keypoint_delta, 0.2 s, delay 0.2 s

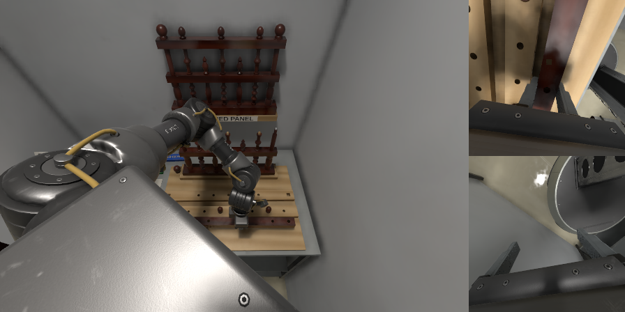R 206 987 -297, -1 100 2, -77 -2 64, 110. L 25 772 295, 0 100 0, -1 0 -100, 34. Base. Head 39 50. Camera 1609, 0 77 64, 100 0 0

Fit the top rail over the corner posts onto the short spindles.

R500500500 L494441540498499534498499466 B500500500 E500500
